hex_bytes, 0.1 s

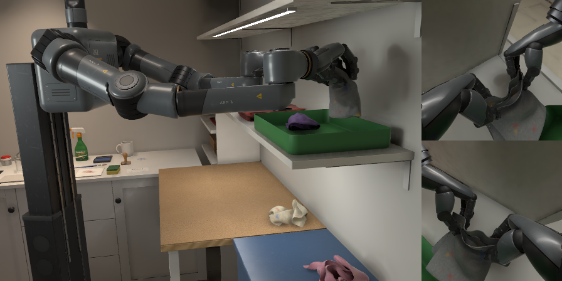R 332 67 977, 69 61 38, 53 -79 30, 1, tips 16 31 125, 24 48 124, 6 49 125, -12 45 120. L 323 71 1067, 75 62 -24, -58 78 21, 0, tips 19 -30 124, 24 -47 124, 6 -47 124, -12 -43 119. Base. Camera 1463, -1 22 98, 100 4 0

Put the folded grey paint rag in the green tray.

7B97F685282D80B7F3FF88018277EC8007E87F48007F37F98027EF7FA80D7FD8627D37F17EEFF9800800800800800800800800800800800800800800800
